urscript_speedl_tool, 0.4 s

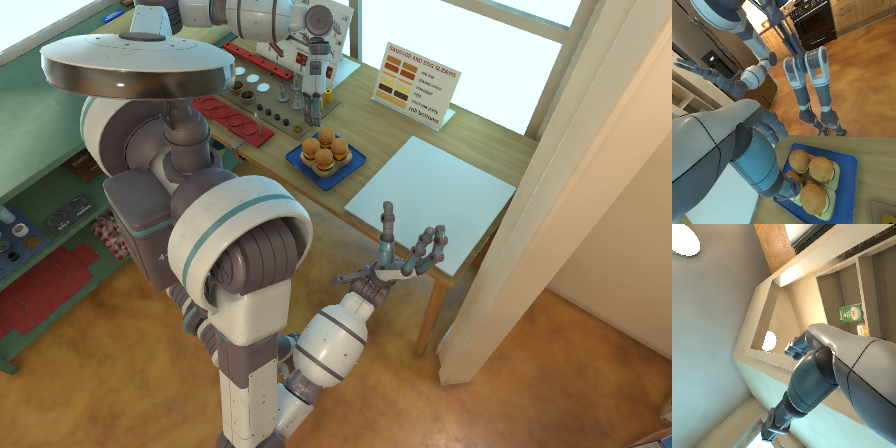R 112 749 500, 15 -81 57, 53 -42 -74, 119, tips 21 -14 152, 30 130 154, 6 130 154. L -108 942 1048, 1 100 -1, 6 1 100, 75, tips 21 -10 153, 34 -106 154, 10 -106 154. Base. Camera 1998, -4 83 55, 100 5 0

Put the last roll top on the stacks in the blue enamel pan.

speedl(in_tool([0.000, 0.000, 0.000, 0.00, 0.00, 0.00]), a=5) # right
rq_move(0) # right
set_thumb([0.000, 0.000, 0.000]) # right
set_index([0.000, 0.000, 0.000]) # right
set_middle([0.000, 0.000, 0.000]) # right
speedl(in_tool([0.025, 0.083, -0.123, 0.00, 0.00, 0.00]), a=5) # left
rq_move(69) # left
set_thumb([0.000, 0.017, 0.000]) # left
set_index([0.000, -0.017, 0.000]) # left
set_middle([0.000, -0.017, 0.000]) # left
set_base([0.000, 0.000, 0.000])
